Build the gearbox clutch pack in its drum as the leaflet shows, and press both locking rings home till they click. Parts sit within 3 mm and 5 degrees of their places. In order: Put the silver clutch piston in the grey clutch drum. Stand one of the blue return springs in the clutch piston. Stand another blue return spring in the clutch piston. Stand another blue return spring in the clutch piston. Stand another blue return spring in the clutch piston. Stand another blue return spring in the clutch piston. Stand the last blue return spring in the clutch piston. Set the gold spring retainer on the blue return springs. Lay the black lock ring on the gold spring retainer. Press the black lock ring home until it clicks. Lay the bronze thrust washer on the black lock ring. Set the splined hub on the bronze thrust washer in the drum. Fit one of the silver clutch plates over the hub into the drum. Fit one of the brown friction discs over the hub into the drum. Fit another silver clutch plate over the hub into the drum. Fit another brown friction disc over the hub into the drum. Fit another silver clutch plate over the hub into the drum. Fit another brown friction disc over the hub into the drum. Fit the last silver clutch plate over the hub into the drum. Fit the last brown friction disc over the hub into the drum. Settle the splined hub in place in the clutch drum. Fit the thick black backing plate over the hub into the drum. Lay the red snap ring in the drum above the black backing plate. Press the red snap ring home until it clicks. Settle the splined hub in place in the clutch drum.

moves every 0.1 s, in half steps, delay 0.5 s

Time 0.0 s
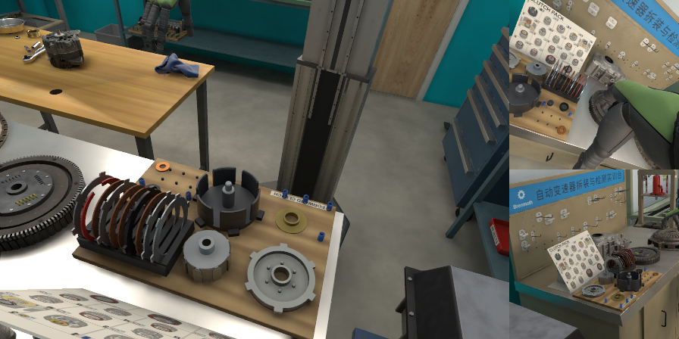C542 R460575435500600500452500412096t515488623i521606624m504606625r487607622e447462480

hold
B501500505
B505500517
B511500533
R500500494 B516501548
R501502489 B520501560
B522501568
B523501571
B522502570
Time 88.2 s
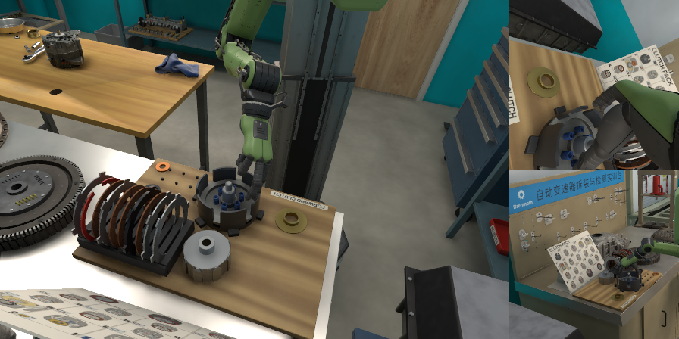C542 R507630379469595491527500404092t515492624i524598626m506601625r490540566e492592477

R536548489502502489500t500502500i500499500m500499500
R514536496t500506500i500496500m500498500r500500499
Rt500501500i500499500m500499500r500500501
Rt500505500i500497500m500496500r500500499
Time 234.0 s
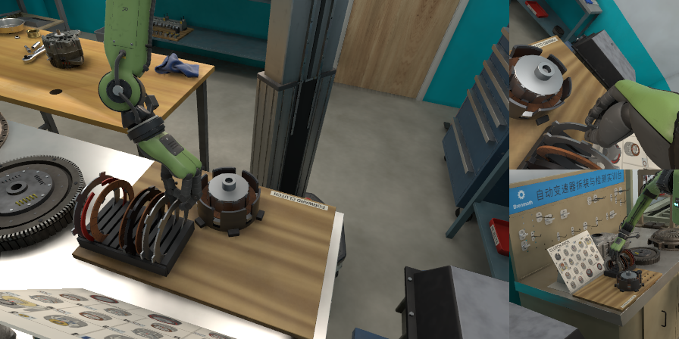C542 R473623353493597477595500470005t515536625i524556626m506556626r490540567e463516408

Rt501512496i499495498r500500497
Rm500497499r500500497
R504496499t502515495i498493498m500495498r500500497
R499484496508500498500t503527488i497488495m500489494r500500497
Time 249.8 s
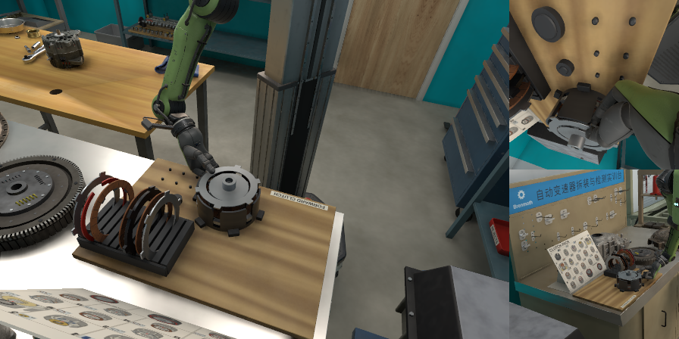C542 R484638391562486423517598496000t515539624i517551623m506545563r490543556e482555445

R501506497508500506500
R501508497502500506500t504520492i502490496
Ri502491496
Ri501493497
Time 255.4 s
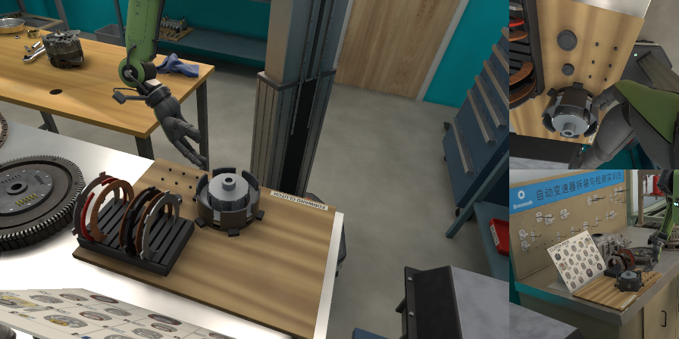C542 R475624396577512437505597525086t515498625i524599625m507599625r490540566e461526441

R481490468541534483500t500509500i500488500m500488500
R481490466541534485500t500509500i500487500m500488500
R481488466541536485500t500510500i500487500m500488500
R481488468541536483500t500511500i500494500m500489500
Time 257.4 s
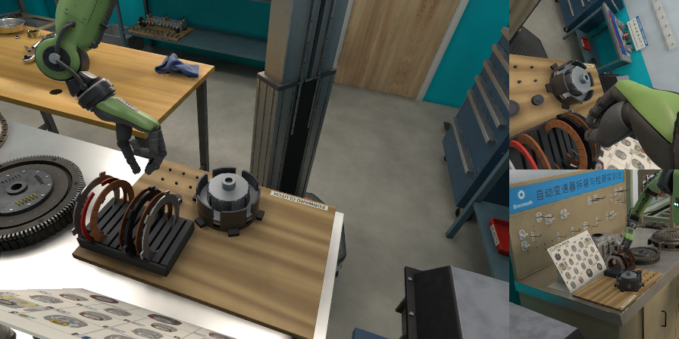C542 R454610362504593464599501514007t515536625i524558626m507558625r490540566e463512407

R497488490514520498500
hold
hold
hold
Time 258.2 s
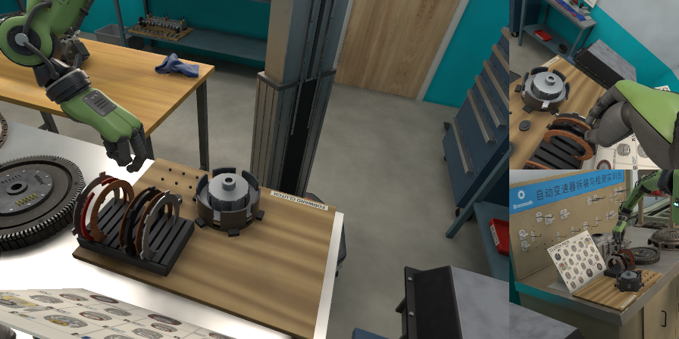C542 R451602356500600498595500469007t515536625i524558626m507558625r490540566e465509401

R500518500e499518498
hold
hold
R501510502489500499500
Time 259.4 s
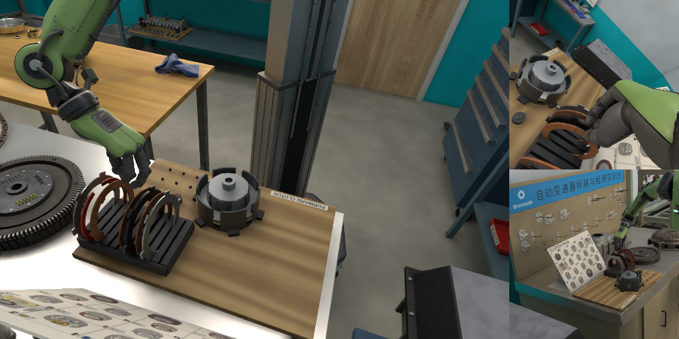C542 R451613356503599485595493470007t515536625i524558626m507558625r490540566e464521406

R496518499487504504500
R498512501
R500504500496500501500
hold
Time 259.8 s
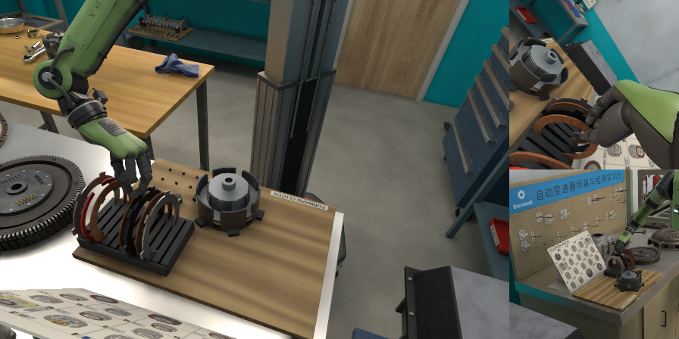C542 R451619355506593463594483472007t515536625i524558626m507558625r490540566e465532412

R500502500
Rt500506500i500494500m500496500
Ri500493500m500495500
R499504498501502502500t500507499i500493499m500495500
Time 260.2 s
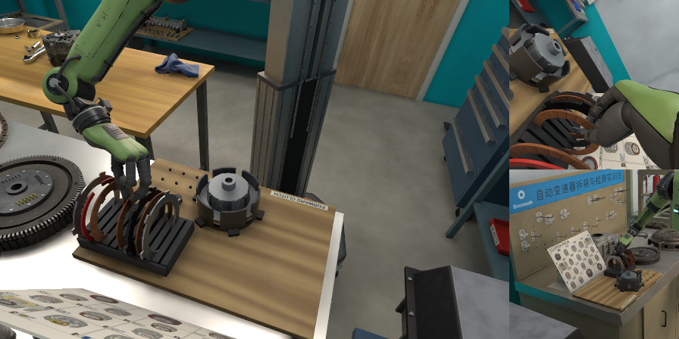C542 R450622355504589455594482472007t515536625i524558626m506558625r490540566e466537414

R497504499t500503498i499497498m500499499
Rt500508496i498496497m500497497r500500498
Rt501510496i498494497m499496497r500500497
hold
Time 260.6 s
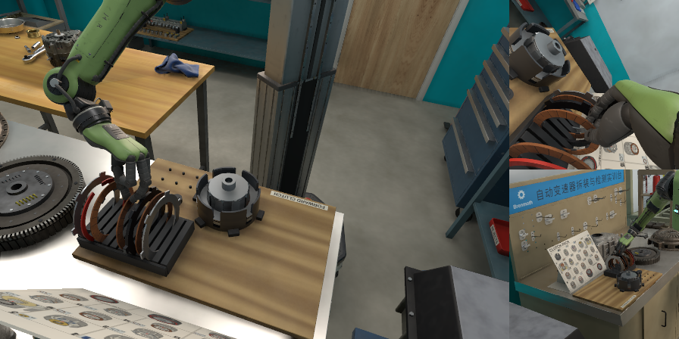C542 R450622355504589454594482472006t515537625i524557626m506558625r490540566e467537414

R500498500503500501500t502510496i498492497m499494497r500500497
R496486495512498505500t502517493i497489496m500491496r500500497
R495474491525498507500t502516494
R503466489537498511500t502518493i497488495m499490495r500500497
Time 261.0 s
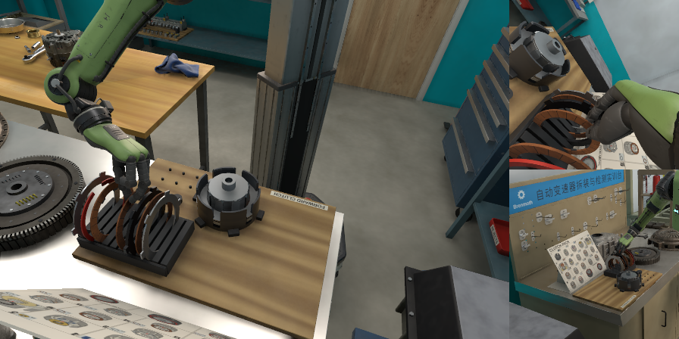C542 R450622355503589454594482472000t515541624i524555626m507556625r490541565e467537414

R510462493544498513500t502518492i497487494
R515456493540498506500r500501497
R512448492533500498500t501513495i499491497m500495498
R507438489529500493500t501514494m500494497r500501498
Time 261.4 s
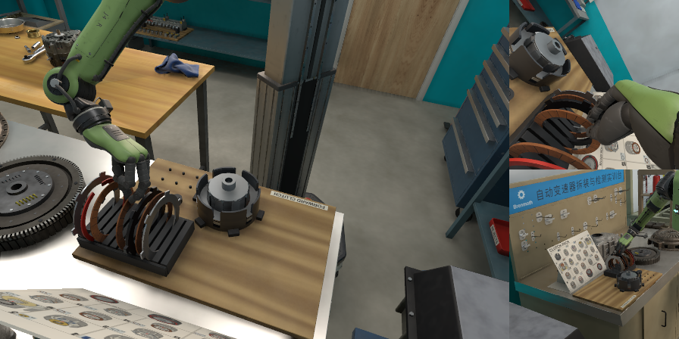C542 R449621354502591458595484471000t516542623i524555626m506556625r490541561e466535413

R505428488529500491500t502516493i498490496m500493496r500501499
R502424493525500488500t502518492i497488495m500491495r500501499
R499424503523502486500t502520492r500501499
R496428508516502484500
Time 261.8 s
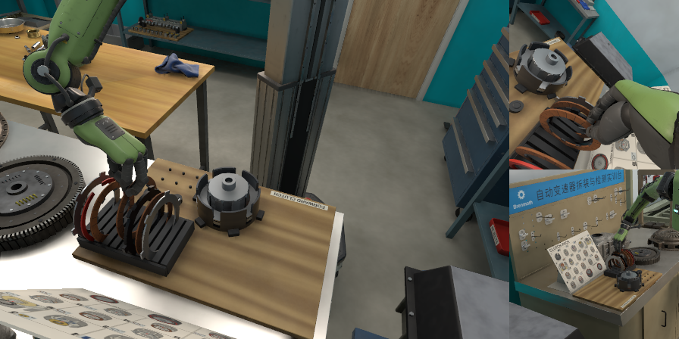C542 R451613353497599487596499470000t515542624i523554625m505555624r490541558e465517402

R501436508512502484500
R514448504503500478500
R530460497493496473500
R549478491484490469500
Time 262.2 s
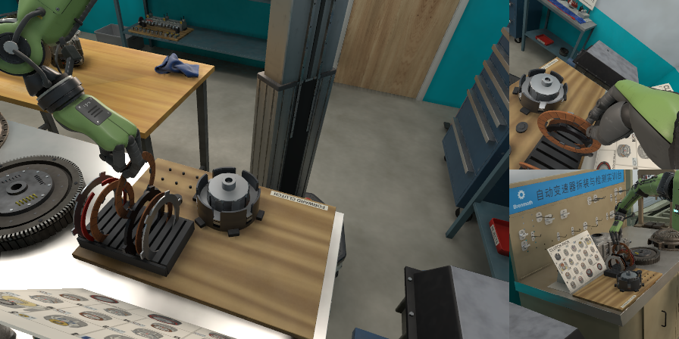C542 R451600352503600505595499470000t515542624i523554626m506555624r490542556e467513396

R563496486477486467500
R562512491468482470500
R552524500458480473500
R535534512452482480500
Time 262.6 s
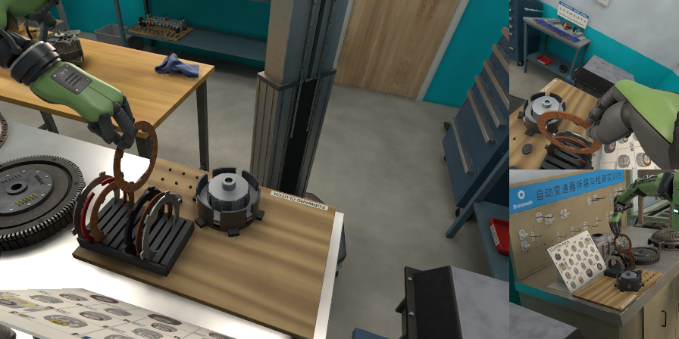C542 R452586353516598514594489469000t515542624i523554626m507555624r490543556e468513394

R521540521449486485500
R515542522446488488500
R517544520445490492500
R516542518444490495500
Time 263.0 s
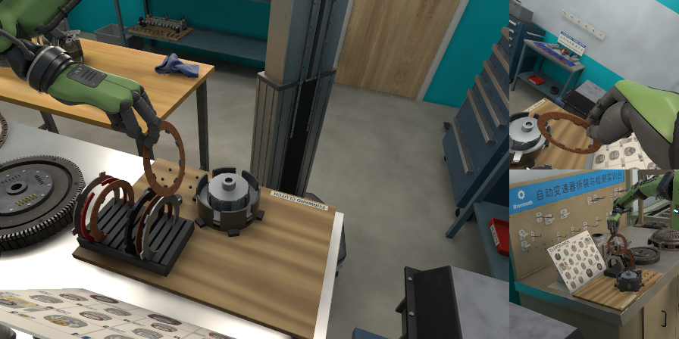C542 R466585350539592497591461486000t515542624i523554626m507555624r490543556e467519397

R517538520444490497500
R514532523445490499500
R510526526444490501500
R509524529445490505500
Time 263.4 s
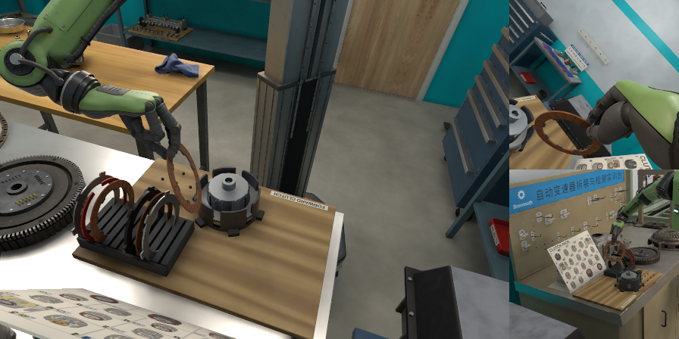C542 R471592352549582472587451509000t515542624i523554626m507555625r490543556e467525402

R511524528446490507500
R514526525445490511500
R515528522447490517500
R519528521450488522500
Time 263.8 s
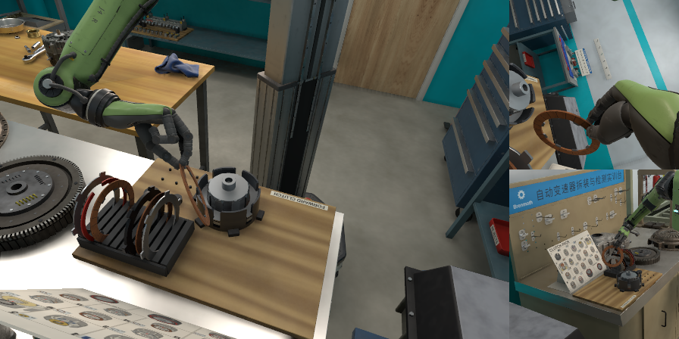C542 R475600356554564445584458534000t515542624i523554626m507555625r490543556e467533409

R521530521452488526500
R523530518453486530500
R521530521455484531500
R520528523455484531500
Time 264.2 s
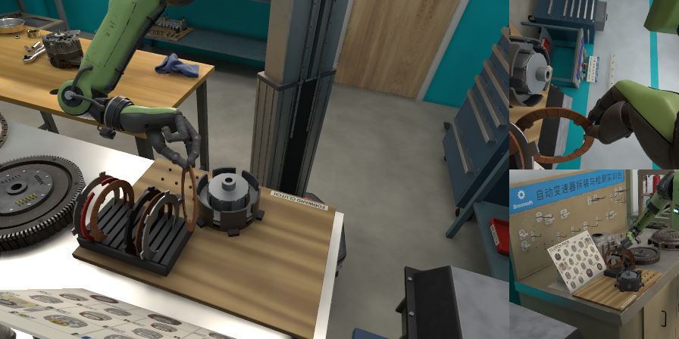C542 R477605361556540428582480553000t515543623i523554626m507554624r490543556e467538415

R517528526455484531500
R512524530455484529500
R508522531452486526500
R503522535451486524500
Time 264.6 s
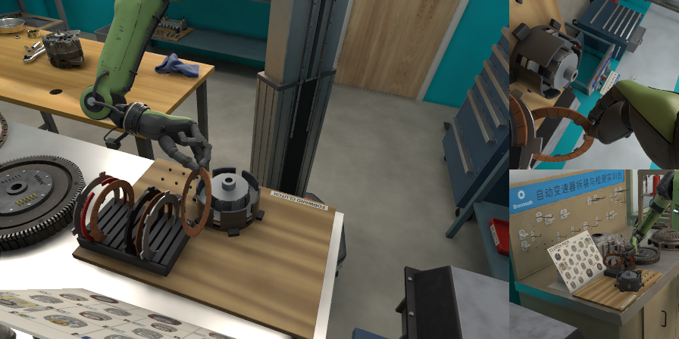C542 R481610365558523422577516562000t515543623i523554626m507554624r490543556e465537420

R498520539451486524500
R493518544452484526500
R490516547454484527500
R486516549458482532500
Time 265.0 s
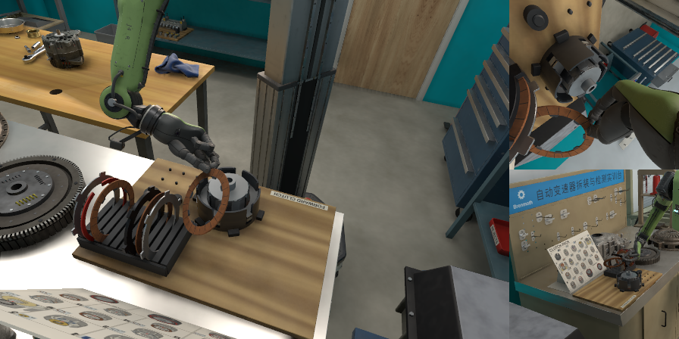C542 R485616370563510423562552558000t515543624i523554626m507554624r490543556e463534424

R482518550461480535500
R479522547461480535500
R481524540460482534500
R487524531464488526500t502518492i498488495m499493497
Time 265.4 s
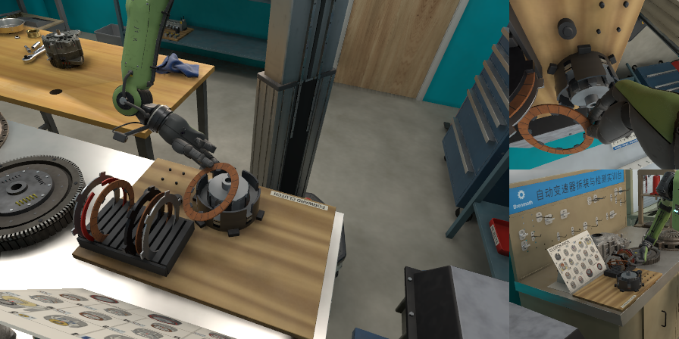C542 R485620378570496429545580540000t515543624i523554626m507553624r490543556e463536432

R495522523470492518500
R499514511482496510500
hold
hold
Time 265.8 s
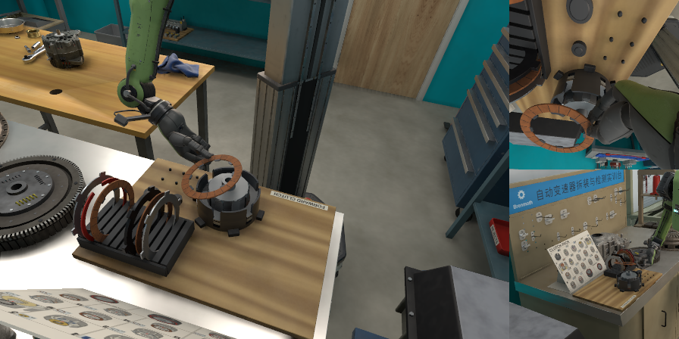C542 R482624389581495442519597518000t515543624i523554626m507553624r490543556e462536438

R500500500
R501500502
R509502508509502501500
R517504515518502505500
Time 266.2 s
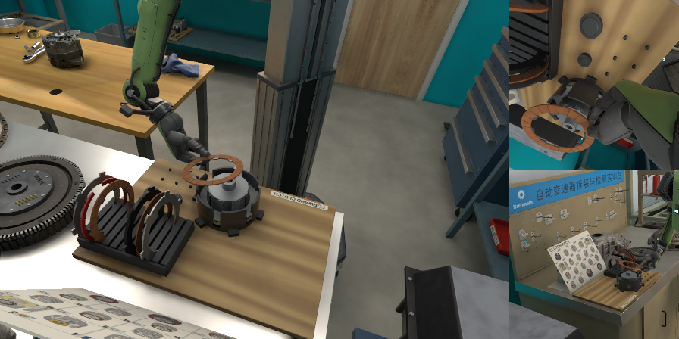C542 R480628395585495448504600498000t515543624i524554626m506553624r490543556e464540443

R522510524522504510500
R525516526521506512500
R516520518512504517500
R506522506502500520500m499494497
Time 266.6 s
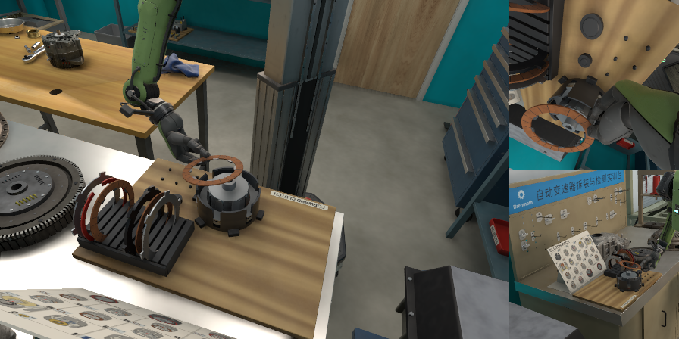C542 R480628395585495448504600497000t515543624i524554626m506553624r490543556e464541443

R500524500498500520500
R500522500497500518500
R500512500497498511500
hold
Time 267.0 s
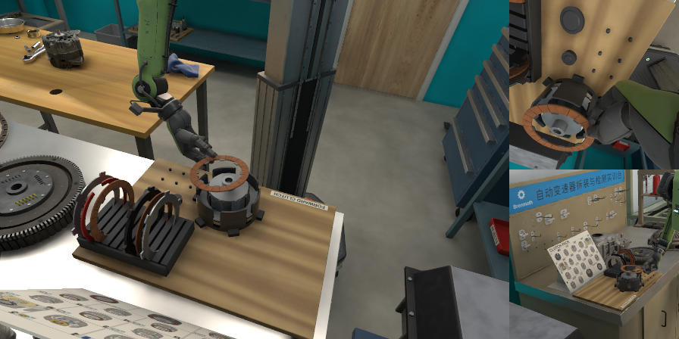C542 R484631399584508446498599512000t515542624i524554626m506553624r490543556e461534444

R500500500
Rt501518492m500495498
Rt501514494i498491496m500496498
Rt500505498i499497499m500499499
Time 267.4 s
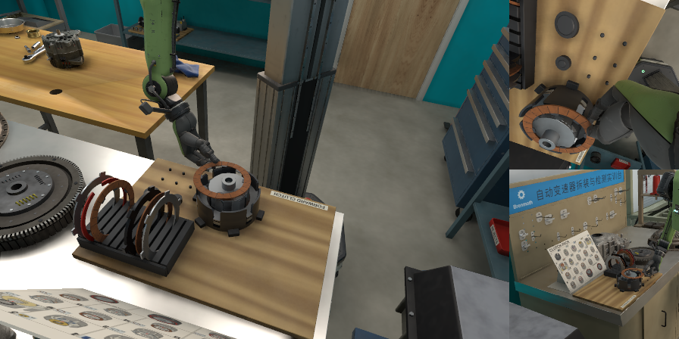C542 R485636399582520446485598512000t515543624i524554626m505553624r490543556e461533445

Rt500499500i500501500m500501500
Rt500498500i500502500m500502500
Rt500497500i500502499m500504500
Rt500496500i500503499m500505500
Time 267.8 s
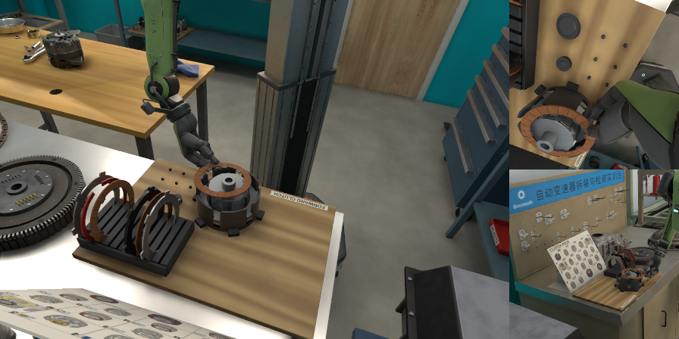C542 R485637399582521446483598512000t515543624i524554626m505553624r490543556e461533445

Rt500493501i499505500m500505501r500498504
Rm501504501r500497506
Rt500495500i500502500r500497507
Rr500499506
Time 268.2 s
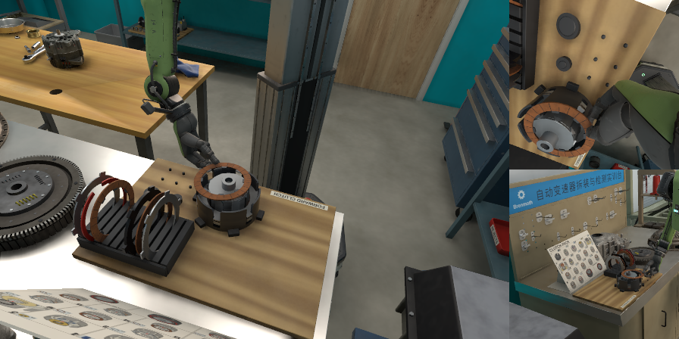C542 R485637399582521446483598512001t515541624i524557626m505555624r490543556e461533445

R499500503i500499500
R493502511500502500500t500499500r500501503
R483502520
R476494524496498495500
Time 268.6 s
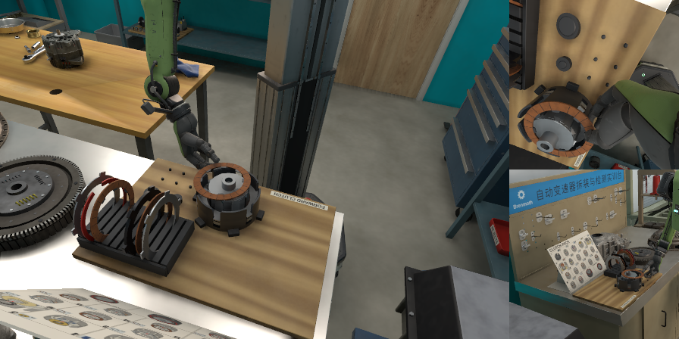C542 R485637399582521446483598511011t515534624i524562626m506560625r490540560e461533445

R476480524494494489500
R482470516491490486500
R488466510491488486500
R495478504495492491500
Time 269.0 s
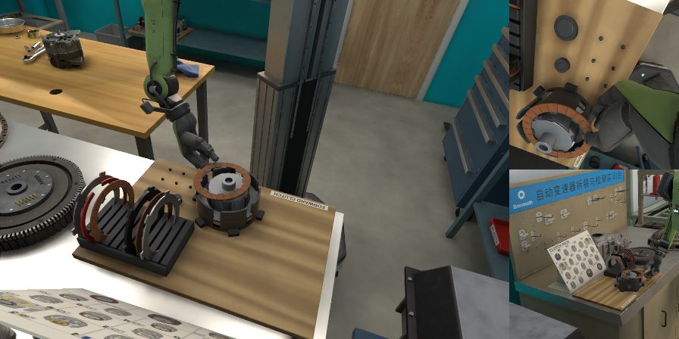C542 R484637401581521446483598512013t515532624i524561626m506561625r490540566e461534446

hold
R502498499
hold
Ri500501500
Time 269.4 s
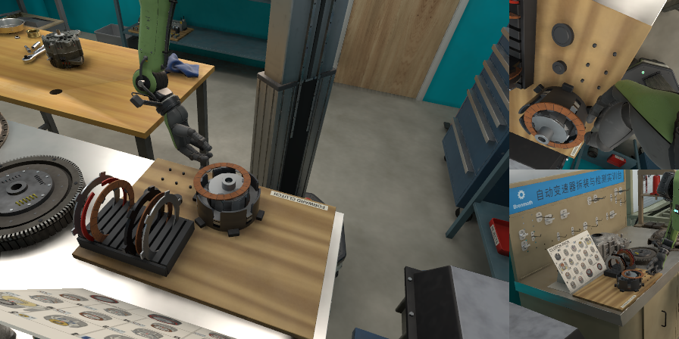C542 R479632405585512449490599506014t515532624i524561626m506561625r490540566e462534448

Rt500495501i500507501m500497498
Rt499482503i498521503m499487486
Rt499467502i496534501m499483468
Rt500463498i493535497m500488459
Rt501473496i494523495m501496470
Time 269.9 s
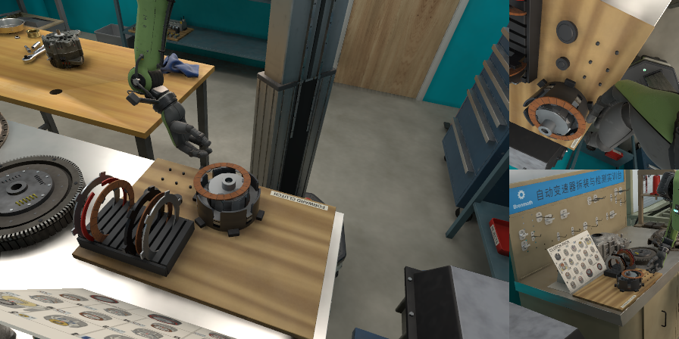C542 R479630406587509451493600505014t515532624i524561626m506561625r490540566e461534447

Ri495511496m501500485
Rm500499494
Ri499503499m500500495
hold
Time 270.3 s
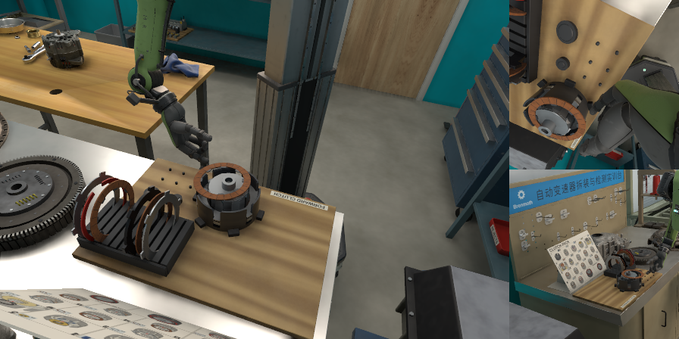C542 R479630406587509451493600505044t514508627i521589628m505545601r490540566e461534447

hold
hold
R494504495497504497500t500508501i500496501
R488506489494508495500t500516501i500488501
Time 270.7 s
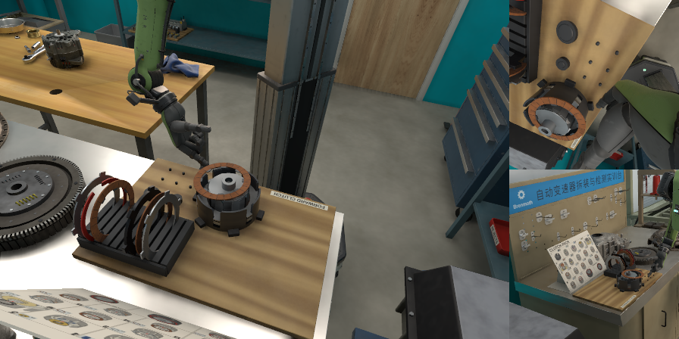C542 R479630406587509451493600505069t515489623i515602625m506543577r490540566e461534447

R486508488494510494500i500488501
R486508490494510494500t500512500i500487500
R486510490494510494500t500513500i500487500
R486512490493512492500t500514500i500487500
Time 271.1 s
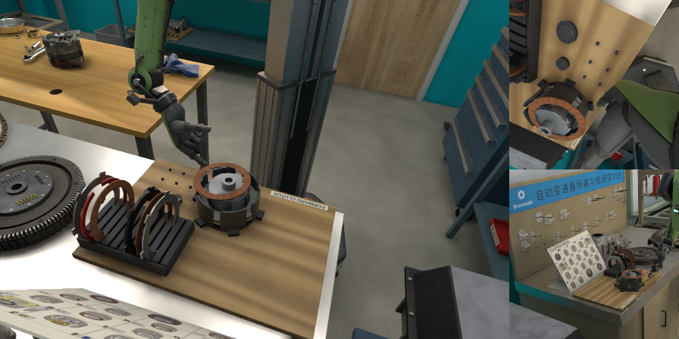C542 R479630405587509451493600505071t515488623i515605624m506543574r490540566e461534447

R489516491492516488500t500513500i500488500
R492518494491518484500t500510500i500488500
R501520497490520480500t500508500i500488500
R511520501489522478500t500508500i500490500
